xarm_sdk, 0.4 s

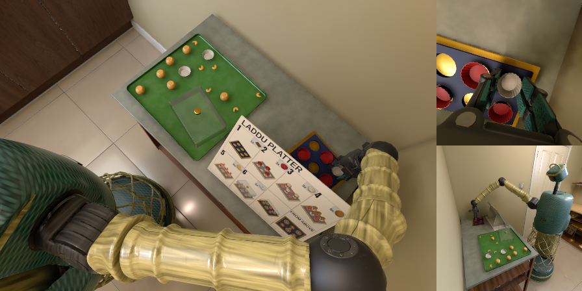R 596 -830 31, 1 0 -100, -46 -89 -1, 43. Base. Camera 225 -447 930, 27 8 -96, 42 -91 4
arm.set_servo_cartesian([596.2, -830.5, 31.3, -179.7, -0.5, -27.7])
arm.set_gripper_position(328)
base.move(0.0, 0.0, 0.0)

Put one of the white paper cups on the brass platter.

arm.set_servo_cartesian([595.5, -831.2, 29.4, -179.7, -0.6, -27.7])
arm.set_gripper_position(380)
base.move(-0.1, 0.0, 0.0)
